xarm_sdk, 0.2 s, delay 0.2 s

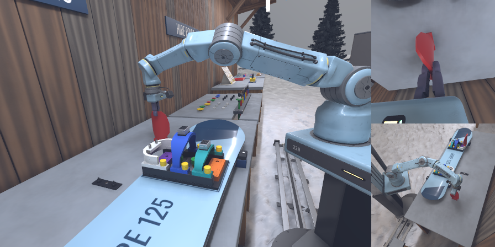R 630 -369 136, -1 0 -100, 65 76 -1, 7. Base. Camera 715 425 325, -25 -92 -30, -96 28 -7
arm.set_servo_cartesian([629.8, -369.4, 136.1, -179.7, -0.3, 139.6])
arm.set_gripper_position(79)
base.move(0.0, 0.0, 0.0)

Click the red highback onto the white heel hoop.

arm.set_servo_cartesian([634.6, -350.4, 188.6, -179.8, -0.1, 133.1])
arm.set_gripper_position(0)
